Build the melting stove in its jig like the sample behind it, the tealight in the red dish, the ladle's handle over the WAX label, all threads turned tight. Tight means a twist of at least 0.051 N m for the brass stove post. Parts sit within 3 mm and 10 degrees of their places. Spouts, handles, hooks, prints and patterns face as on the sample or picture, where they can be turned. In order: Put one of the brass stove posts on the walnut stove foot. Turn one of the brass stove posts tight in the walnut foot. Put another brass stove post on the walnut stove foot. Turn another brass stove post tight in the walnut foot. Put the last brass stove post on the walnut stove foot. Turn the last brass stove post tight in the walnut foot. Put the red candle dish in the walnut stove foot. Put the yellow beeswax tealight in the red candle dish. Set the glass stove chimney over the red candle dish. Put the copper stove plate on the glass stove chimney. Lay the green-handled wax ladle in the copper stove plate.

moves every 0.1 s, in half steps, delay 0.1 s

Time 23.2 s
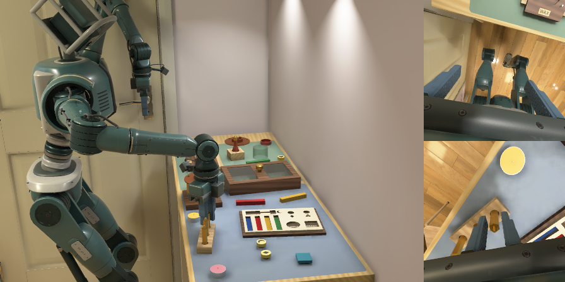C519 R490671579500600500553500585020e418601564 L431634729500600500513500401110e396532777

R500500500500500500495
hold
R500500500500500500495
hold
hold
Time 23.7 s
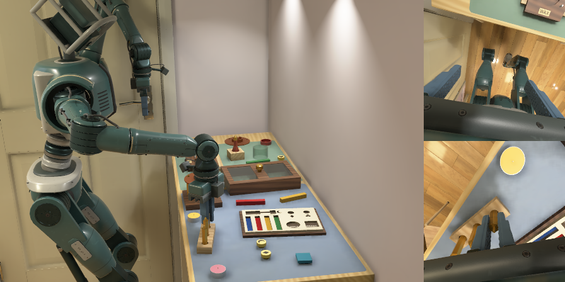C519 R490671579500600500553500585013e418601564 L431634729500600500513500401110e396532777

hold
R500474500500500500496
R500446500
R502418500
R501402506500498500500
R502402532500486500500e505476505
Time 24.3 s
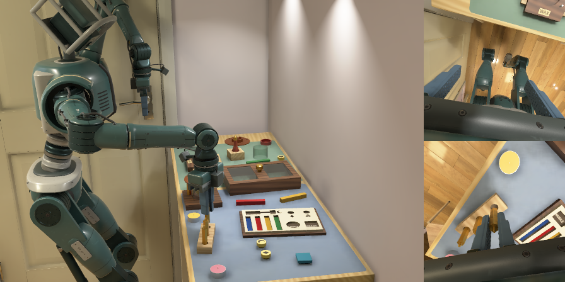C519 R491658579500600500553500585013e416599563 L431634729500600500513500401110e396532777

R503416562500472500500
R504450593498464500500
R504484615500462502500
R505498623500462502500
R505500623502462500500
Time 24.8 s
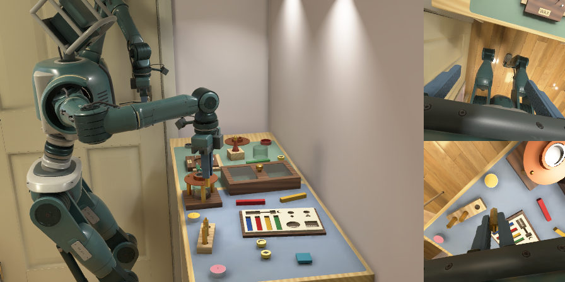C519 R491643602500600499527501596013e426594568 L431634729500600500513500401110e396533777

R503500621502462500500
R503500621502462500500e561476546
R505500623502462500500e564476554
R505500621500464500500
R503502621500464500500
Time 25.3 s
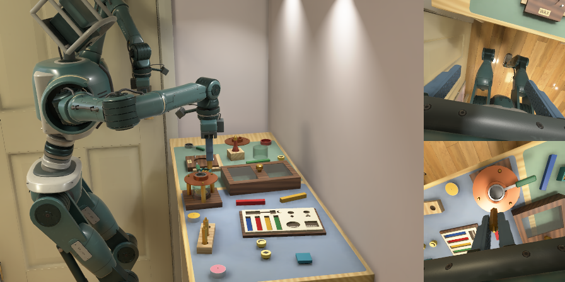C519 R493643635500600499491501600013e443589582 L431634729500600500513500401110e396532777

R505500621502462500500
R505498623502462500500
R505498621502462500500e554488590
R505500621500462500500e547488593
R505500621500462500500
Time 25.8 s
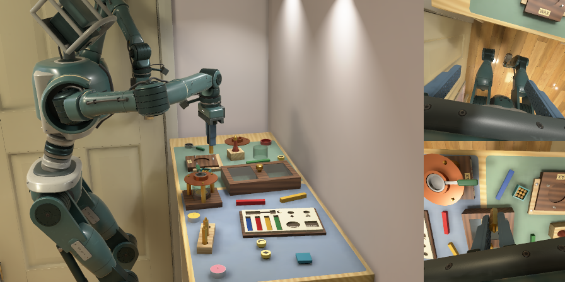C519 R494644672500600499454501589013e459586605 L431634729500600500512500401110e396533777

R503500623502462500500
R505500621502462500500
R506510615502464500500
R504522605502466498500
R503544575500472498500
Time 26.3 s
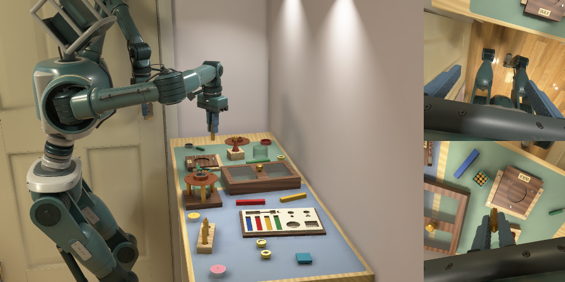C519 R495645701499600500429500570013e466589633 L431634729500600500513500401110e396533777

R503562542500480500500
R503566516502490500500
R501558504
R500542498
R500528498
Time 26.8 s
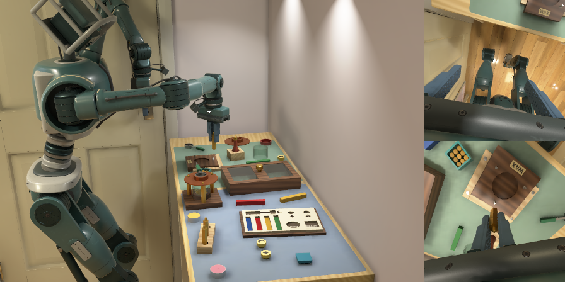C519 R495661709500600500420500560013e467598639 L431634729500600500512500401110e396533777

R500514498
R500504500
hold
hold
R496504501498490500500e499492504
R494508499498482500500
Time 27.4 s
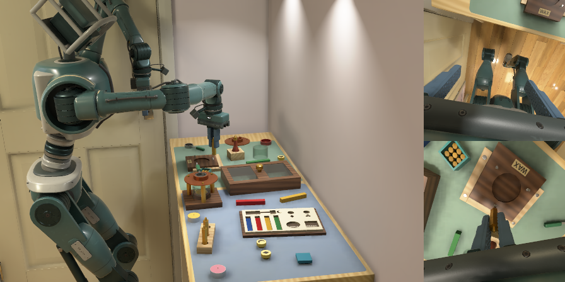C519 R495663709500600500420500560013e467598640 L431634729500600500513500401110e396533777

R494510499498484498500
R498510498
R498506500500498500500
R500502500
hold
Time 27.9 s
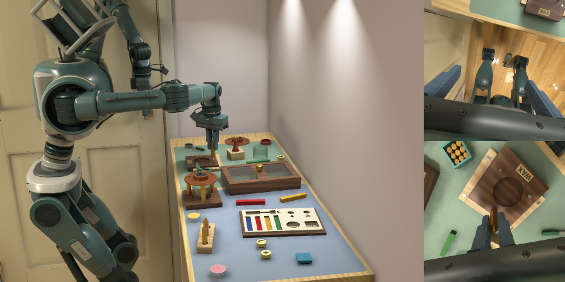C519 R494665709501600499415501552013e467598640 L431634729500600500513500401110e396533777

hold
hold
R502504498
R502508498
R500510500
R500508500
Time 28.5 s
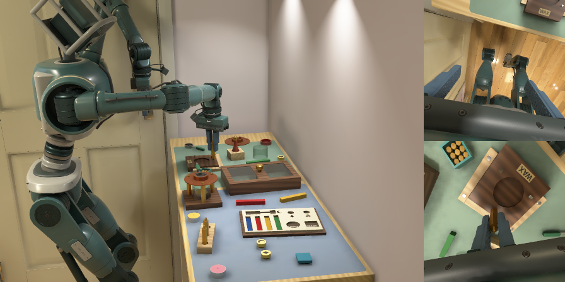C519 R494667709501600499415501552013e467599640 L431634729500600500513500401110e396533777

R500508500
R500506500
R500500500
hold
hold
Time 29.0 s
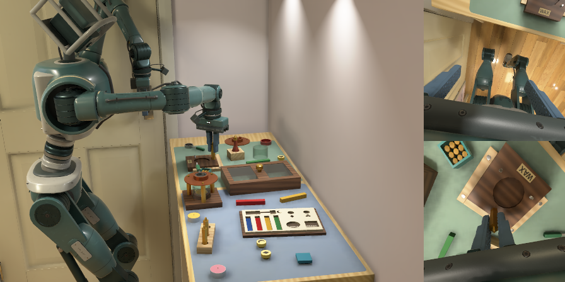C519 R494667709501600499415501552013e467600640 L431634729500600500512500401110e396533777

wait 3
R500500500500546500500
R500500500500594500500
R500500500500612500500
R500500500500612500500
R500500500500612500500
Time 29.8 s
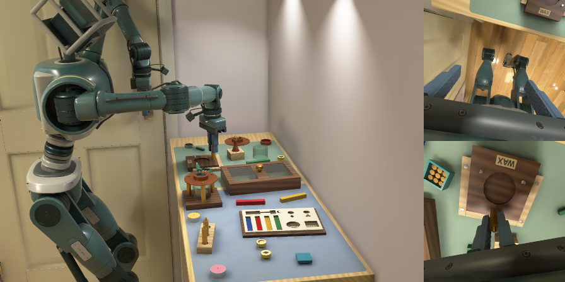C519 R494667709501600499464501593013e467599640 L431634729500600500513500401110e396533777

R500500500500614500500
R498500500500614500500e498486502
R498500500500614500500 Le500500500
R500500500498614500500
R502500500498612500500
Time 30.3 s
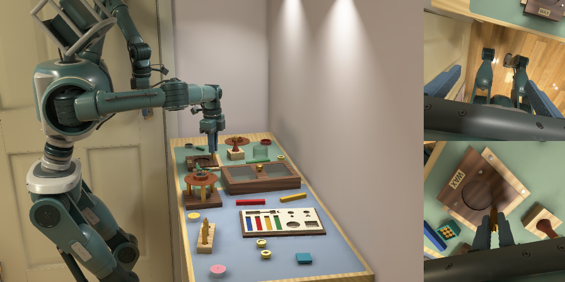C519 R494667709501600499564500577013e467596641 L431634729500600500512500401110e396533777

R500500500500612500500
R500502500500614500500
R500500500498614500500
R500500500498614500500
R500502500500614500500
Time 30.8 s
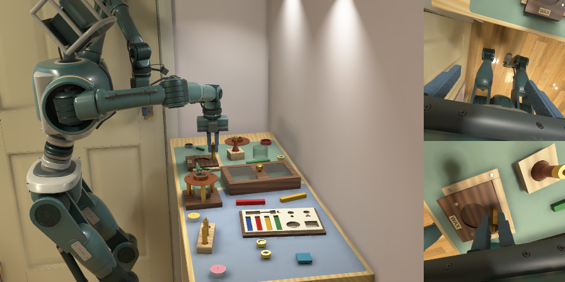C519 R494667709500600499598500482013e466594641 L431634729500600500513500401110e396533777

R500502500500614500500
R500502500498614500500
R498502500498614500500
R500502498498612500500
R500502498498614500500e497484507
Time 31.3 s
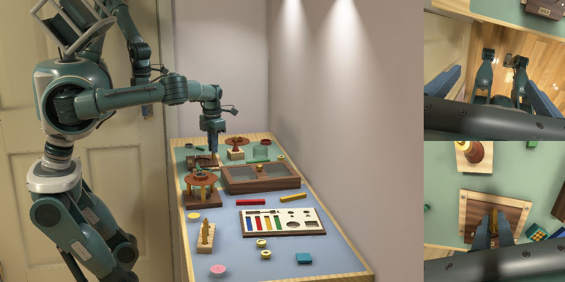C519 R494667709501600499532499405013e466592642 L431634729500600500513500401110e396533777

R500502498498614500500
R500502498498614500500
R500502498498614500500
R498502500498614500500
R498502500498614500500
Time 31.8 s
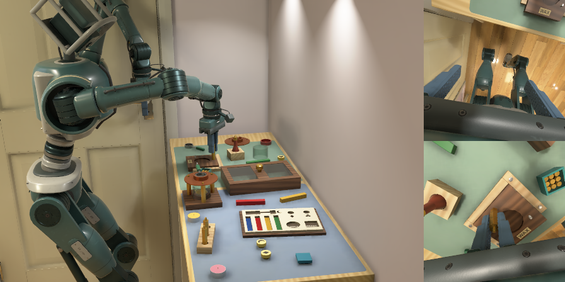C519 R494667709501600499433500426013e465588644 L431634729500600500513500401110e396533777

R498502500500606502500
R500502498500566502500
hold
Re499494504
R500502500
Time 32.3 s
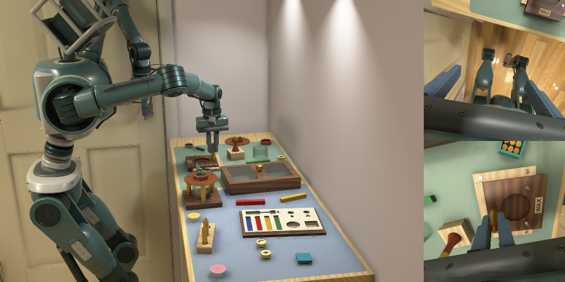C519 R494667709501600499402501478013e465586645 L431634729500600500513500401110e396533777

hold
R500502500500500500510
hold
hold
hold
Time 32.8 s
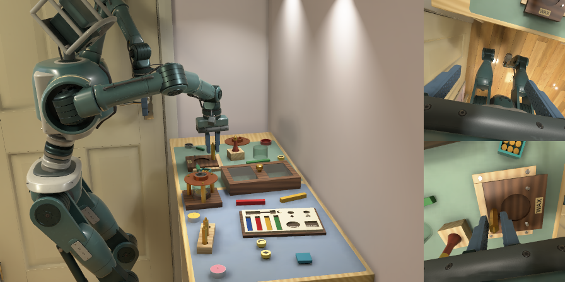C519 R494668709501600499402501478023e465586645 L431634729500600500512500401110e396533777

R500500500500492500500
R500500500500452500500
R500500500500408500500
R500498500500388500500
R500498498500384500500
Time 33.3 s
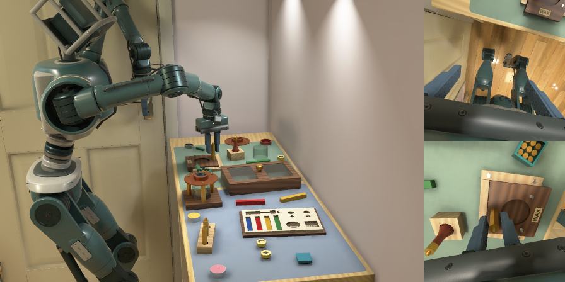C519 R494668709501600499422500437023e465588644 L431634729500600500513500401110e396533777

R502500500502382500500
R502500500500384500500
R500500500500384500500
R500498502500382500500
R500500500500382500500
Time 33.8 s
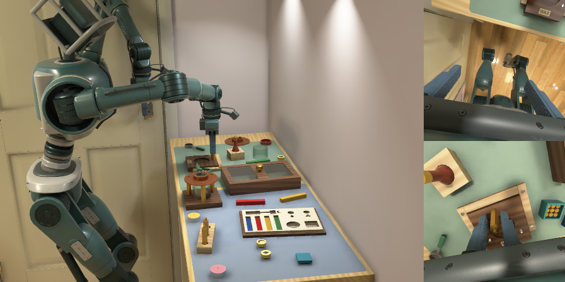C519 R494667709501600499519499402023e466592642 L431634729500600500513500401110e396533777

R502500500500384500500
R502500500500384500500
R500500500500384502500
R500500502500382502500
R500498500502382500500e502504498
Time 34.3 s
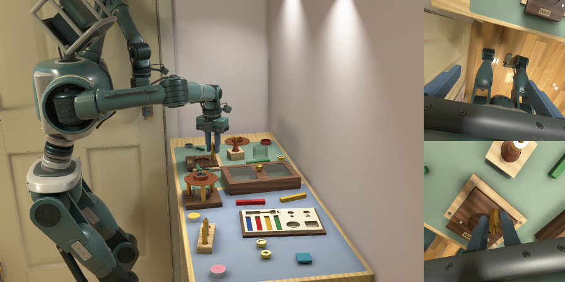C519 R494667709500600499596499472023e467596641 L431634729500600500513500401110e396533777

R498500500502382500500
R500500500500382500500
R500500500500384500500
R500498500500384500500
R500500500500384500500
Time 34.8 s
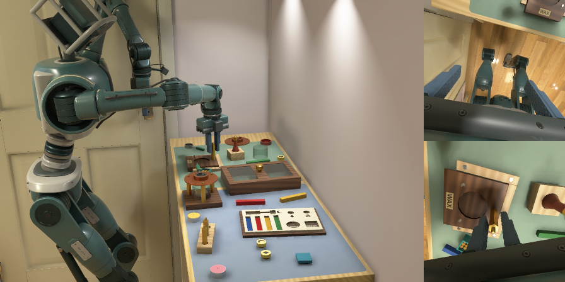C519 R494667709501600499561500580023e467597640 L431634729500600500513500401110e396533777

R500500500500384500500
R500500500500384500500
R500500500500384500500
R500500500500382500500
R502500500500390500495
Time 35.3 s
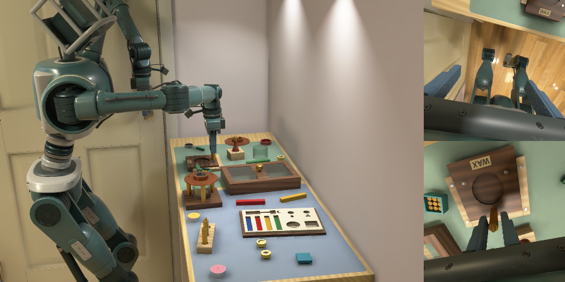C519 R494667709501600499457501591023e467600640 L431634729500600500513500401110e396533777

R500500500500432500500
R500500500500476500495
R500500500500496500500
R500500500500500500496
hold
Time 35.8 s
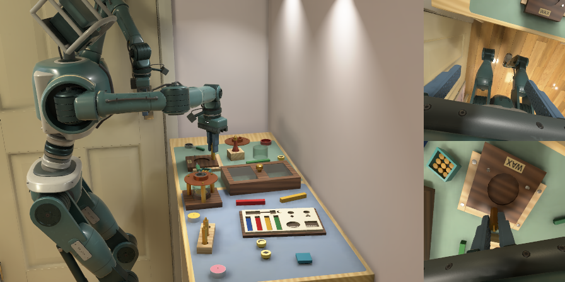C519 R494667709501600499432501573013e467600639 L431634729500600500513500401110e396533777

R500500500500508500496e501494504
R500500500500548500500e499490504 Le496504503
R500500500500592500500
R500500502500614500500
R500500502500616500500
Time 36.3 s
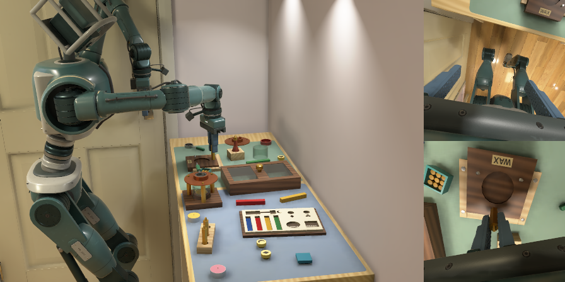C519 R494667709501600499483501599013e467599640 L431634729500600500512500401110e396533777

R500500500500616500500
R500500500500616500500
R500500500500618500500
R500500500500616500500e498486502
R500500500500616500500
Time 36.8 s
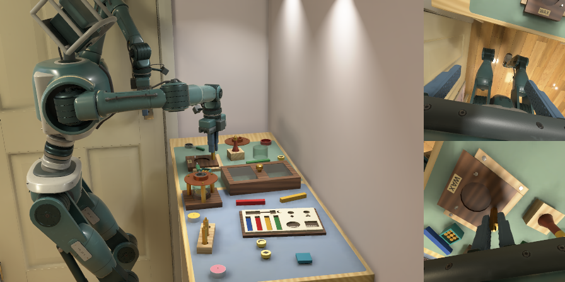C519 R494667709501600499572500569013e467597640 L431634729500600500513500401110e396533777

R500500502500618500500
R502500502500618500500
R502500502500612500500
R502500502500584500500
R502500502500556500500
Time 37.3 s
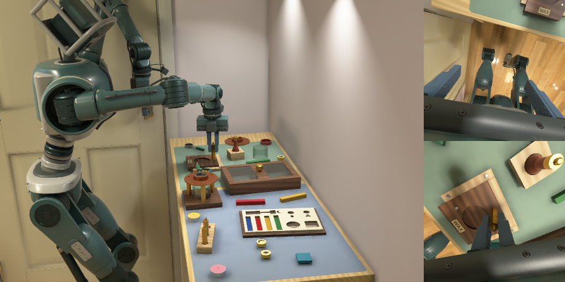C519 R494667709500600499596500472013e466595641 L431634729500600500512500401110e396533777

R502500502500542500500
R502500502500538498500
R502500502500538498500
R502502500500544498500
R502502500500570500500
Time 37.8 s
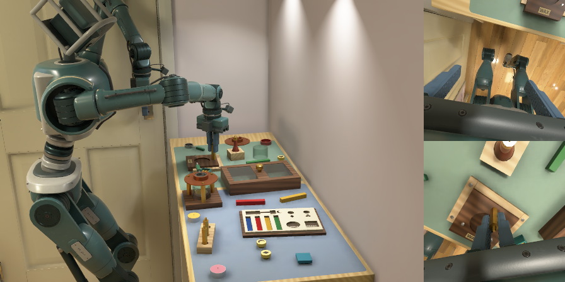C519 R494667709500600499577499437013e466594641 L431634729500600500513500401110e396533777

R502502500500600500500e499486506
R502502500498614500500
R502502500500616498500
R502502500500618498500
R504502499500612500500
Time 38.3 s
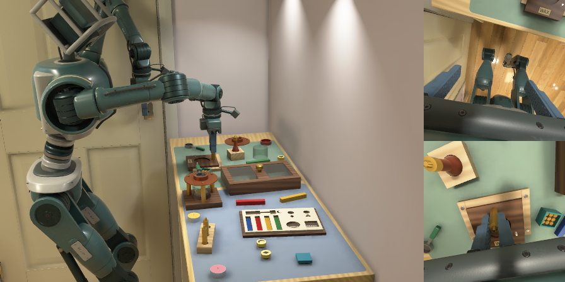C519 R494667709501600499494500400013e466591643 L431634729500600500513500401110e396533777

R504502497500584500500
R504502497500556500500
R502502498500542500500
R502502498500538500500
R502502498500538500500
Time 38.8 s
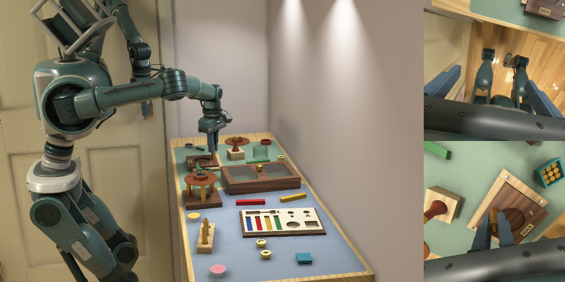C519 R494667709500600500435500424013e466589643 L431634729500600500513500401110e396533777

R502502498500544500500
R502502500500572500500e495484509
R502502500498592500500
R502502498500566500500
R502502498500524500500
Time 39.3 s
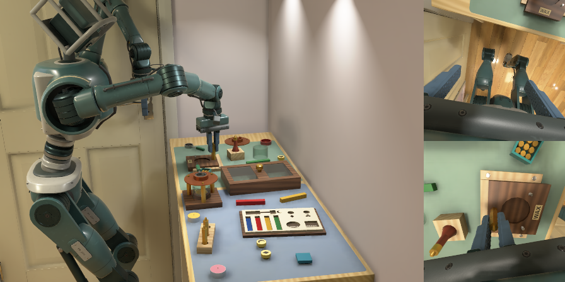C519 R495667709501600499403500474013e465586645 L431634729500600500512500401110e396533777

hold
hold
R500502500500500500510
hold
hold
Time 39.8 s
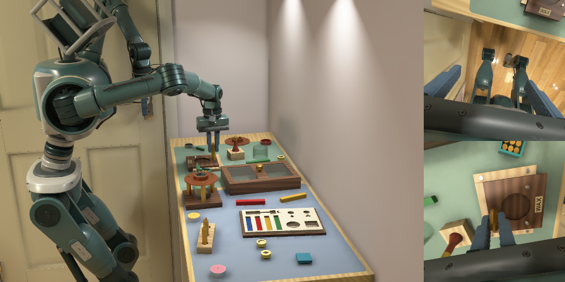C519 R495667709501600499402501479022e465586645 L431634729500600500512500401110e396533777

hold
R500500500500472500500
R500500500500426500500
R500500500500396500500
R500500498500386500500
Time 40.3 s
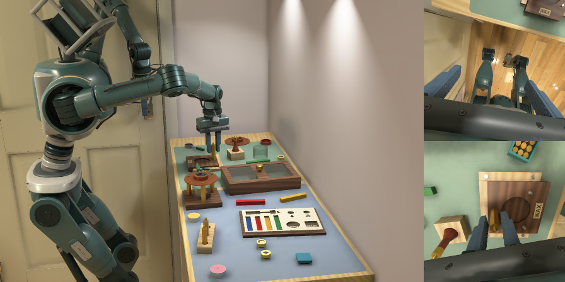C519 R495667709501600499416500446023e465588644 L431634729500600500513500401110e396533777

R500500500502384500500
R500500500502382500500
R502500500500382500500
R502500500500382500500
R500500500500384500500
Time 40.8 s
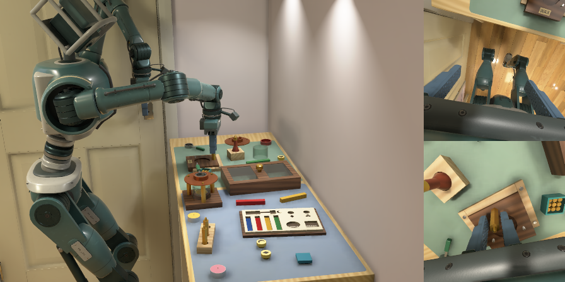C519 R495667709501600499508499400023e466592642 L431634729500600500513500401110e396533777

R500500500500384500500
R500498500500382500500
R502500500502382500500
R500500500502382500500e502504498
R500500500500384500500
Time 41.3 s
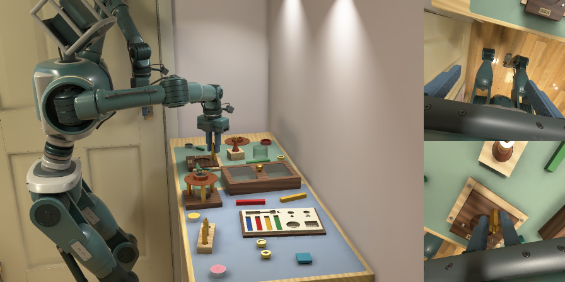C519 R495667709500600500592500462023e467595641 L431634729500600500513500401110e396533777

R500500500500384500500
R500502500500384500500
R500500500502384500500
R500500500500382500500
R500500500500384500500
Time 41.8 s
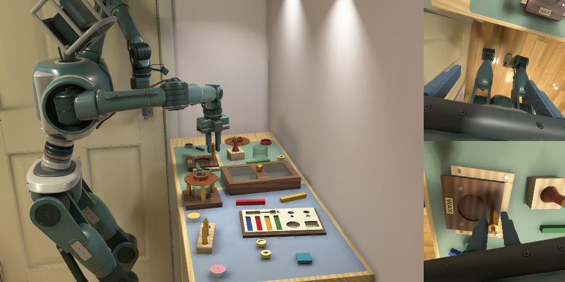C519 R495667709500600499570500572023e467598640 L431634729500600500513500401110e396533777

R500500502500384500500
R500500500500384500500
R500500500500382500500
R500500500500382500500
R500500500500384500500e500502502
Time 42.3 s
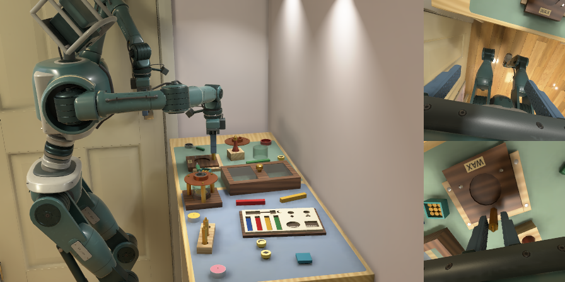C519 R495667709500600499479501598023e467600640 L431634729500600500513500401110e396533777

R500500500500410500495
R500500500500456500500
R500500500500488500500
R500500500500498500495
hold
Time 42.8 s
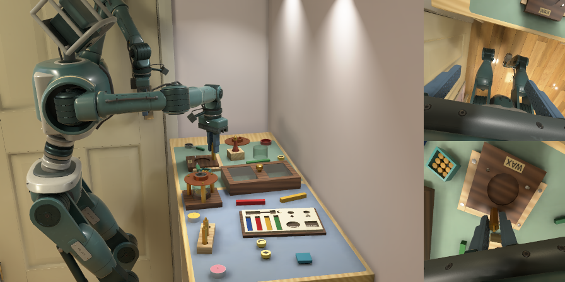C519 R495668709500600499433501574013e467600640 L431634729500600500512500401110e396533777

R500500500500500500496
hold
hold
R500500500500528500500
R500500500500574500500
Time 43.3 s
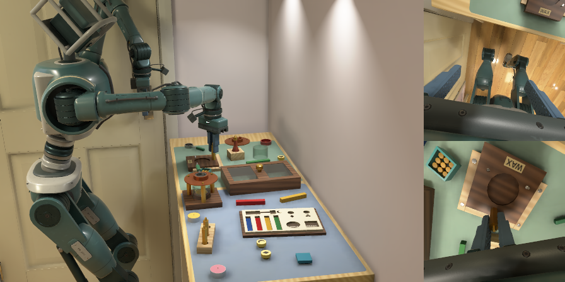C519 R495668709500600499445501583013e467600640 L431634729500600500513500401110e396533777

R500500500500604500500
R500500500500614500500e501492504
R500500500500600500500
R500500500500570500500
R500500500500546500500
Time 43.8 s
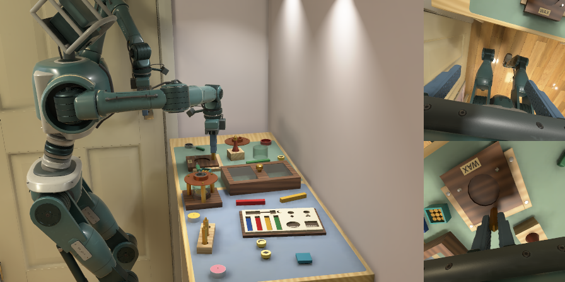C519 R495668709500600499522501598013e467599640 L431634729500600500513500401110e396532777

R500500500500538500500
R500500500500538500500
R500500500500538500500
R500500502500556500500
R500500502500588500500e499490504
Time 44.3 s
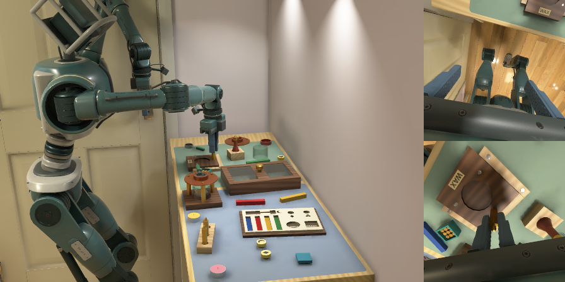C519 R495668709500600499559500581013e467598640 L431634729500600500512500401110e396532777

R500500500500608500500
R500500500500614500500
R502500500500600500500
R502500500500570500500
R502500502500546500500
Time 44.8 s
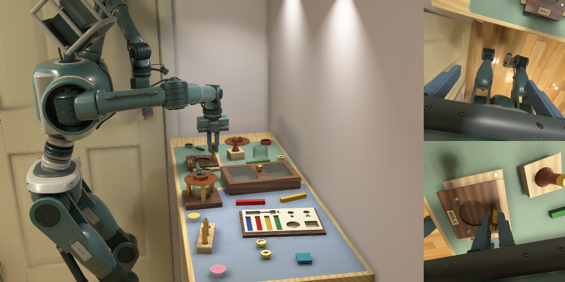C519 R494668709500600500600500501013e467596640 L431634729500600500513500401110e396533777

R502500502500540500500
R502500502500538500500
R502500500500538498500
R502500500500556498500
R502500500500586500500e499486504
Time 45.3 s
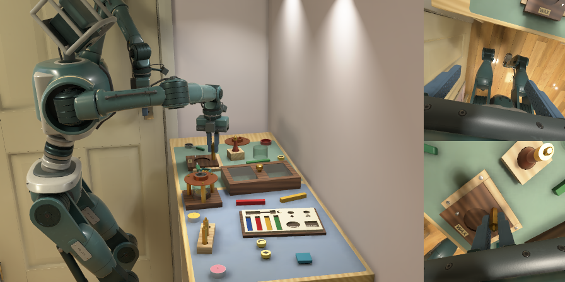C519 R494668709500600500590500456013e467596641 L431634729500600500513500401110e396533777

R502500502500608500500
R504500499498616500500
R504502499498618498500
R504502499500618498500
R504502499500616498500
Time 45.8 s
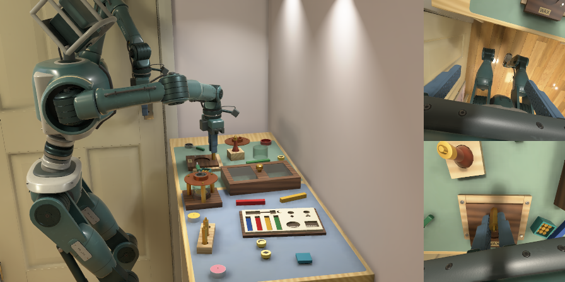C519 R494667709500600500515500401013e466592642 L431634729500600500513500401110e396533777

R504502499498616500500
R504502497498618500500
R504502497500618498500
R504502497500618498500e497482507
R504502497500616500500
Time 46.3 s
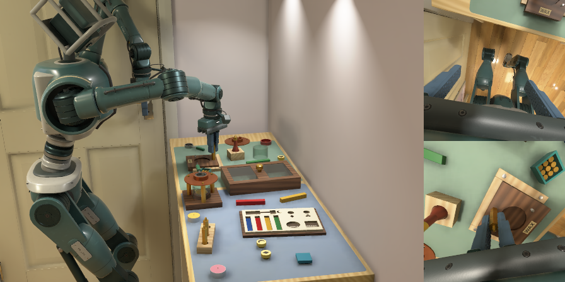C519 R494667709500600500419500441013e465589644 L431634729500600500513500401110e396533777

R502502498498592500500
R502502498500544500500
R502502498500512500500
hold
hold
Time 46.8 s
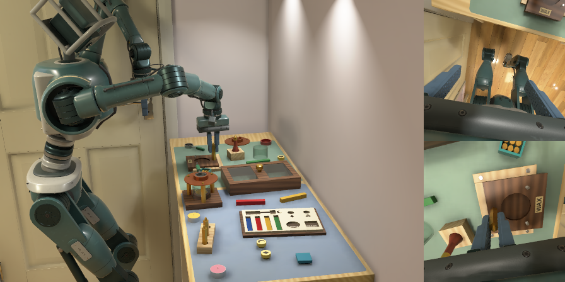C519 R495667709500600499402500479013e465587645 L431634729500600500513500401110e396533777

R502502498500500500510
hold
hold
hold
R498500500500474500500
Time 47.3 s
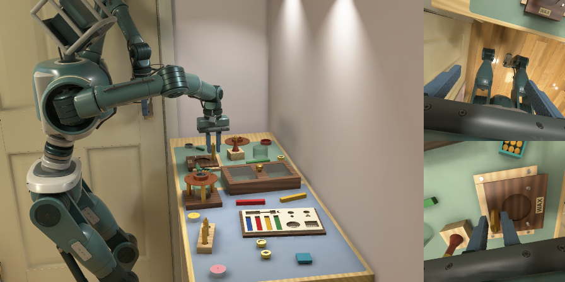C519 R495668709501600499402500479023e465587644 L431634729500600500512500401110e396533777

R498500500500430500500
R500500500502398500500
R500500500502388500500
R500500500500388500500
R500500500500388500500
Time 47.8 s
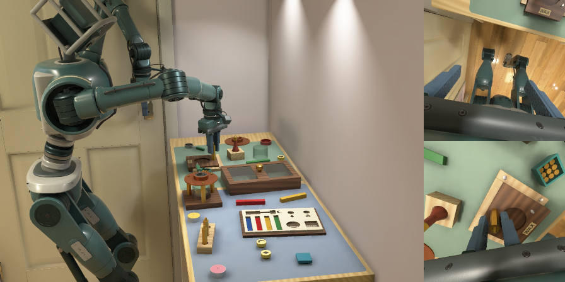C519 R495668709500600499452500412023e466591642 L431634729500600500513500401110e396533777

R502498500502388500500
R502500500502388500500e501506496
R500500500502388500500
R500500500500388498500
R500500500500388498500
